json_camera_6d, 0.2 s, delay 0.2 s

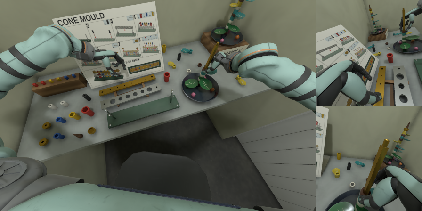R 210 -165 465, -40 21 89, 35 -86 36, 11, tips 12 23 104, 13 54 105, 5 37 52. L -165 -150 459, 38 61 70, -52 76 -38, 21, tips 13 -16 105, 13 -62 105, 5 -37 62. Base. Camera 465, -3 -46 -89
{"right": {"position": [0.210, -0.165, 0.465], "rotation": [-0.846, -0.458, -0.273, 0.351, -0.864, 0.362], "gripper": 0.011, "thumb": [0.012, 0.023, 0.104], "index": [0.013, 0.054, 0.105], "middle": [0.005, 0.037, 0.052]}, "left": {"position": [-0.165, -0.150, 0.459], "rotation": [0.760, 0.219, -0.611, -0.523, 0.764, -0.378], "gripper": 0.021, "thumb": [0.013, -0.016, 0.105], "index": [0.013, -0.062, 0.105], "middle": [0.005, -0.037, 0.062]}, "base": [0.000, 0.000, 0.000]}

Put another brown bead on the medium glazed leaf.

{"right": {"position": [0.210, -0.165, 0.466], "rotation": [-0.846, -0.458, -0.272, 0.351, -0.863, 0.362], "gripper": 0.012, "thumb": [0.012, 0.022, 0.104], "index": [0.013, 0.056, 0.105], "middle": [0.005, 0.037, 0.052]}, "left": {"position": [-0.165, -0.150, 0.460], "rotation": [0.760, 0.218, -0.612, -0.523, 0.764, -0.378], "gripper": 0.021, "thumb": [0.012, -0.016, 0.105], "index": [0.013, -0.062, 0.105], "middle": [0.005, -0.037, 0.062]}, "base": [0.000, 0.000, 0.000]}
